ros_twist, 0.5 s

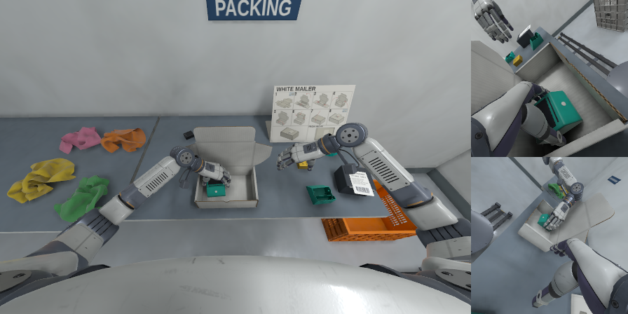R 463 -235 964, 10 0 -100, 7 100 1, 96, tips 15 -12 123, 21 106 124, 4 107 125, -12 107 122, -28 105 102. L 457 88 838, 0 0 -100, -2 100 0, 93, tips 15 7 124, 21 -102 126, 4 -101 125, -13 -101 122, -28 -100 104. Base. Head 0 53. Camera 124 0 1485, 60 0 -80, 0 -100 0

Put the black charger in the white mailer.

right_twist: {linear: {x: 0.000, y: 0.000, z: 0.000}, angular: {x: 0.00, y: 0.00, z: 0.00}}
right_gripper: {position: 0.096}
right_thumb: {thumb_x: 0.000, thumb_y: 0.000, thumb_z: 0.000}
right_index: {index_x: 0.000, index_y: 0.000, index_z: 0.000}
right_middle: {middle_x: 0.000, middle_y: 0.000, middle_z: 0.000}
right_ring: {ring_x: 0.000, ring_y: 0.000, ring_z: 0.000}
right_little: {little_x: 0.000, little_y: 0.000, little_z: 0.000}
left_twist: {linear: {x: 0.000, y: 0.000, z: 0.143}, angular: {x: 0.00, y: 0.00, z: 0.00}}
left_gripper: {position: 0.091}
left_thumb: {thumb_x: 0.000, thumb_y: 0.000, thumb_z: 0.000}
left_index: {index_x: 0.000, index_y: 0.003, index_z: -0.001}
left_middle: {middle_x: 0.000, middle_y: 0.000, middle_z: 0.000}
left_ring: {ring_x: 0.000, ring_y: 0.000, ring_z: 0.000}
left_little: {little_x: 0.000, little_y: 0.000, little_z: 0.000}
cmd_vel: {linear: {x: 0.000, y: 0.000}, angular: {z: 0.000}}
head: {pan: 0.00, tilt: 0.00}
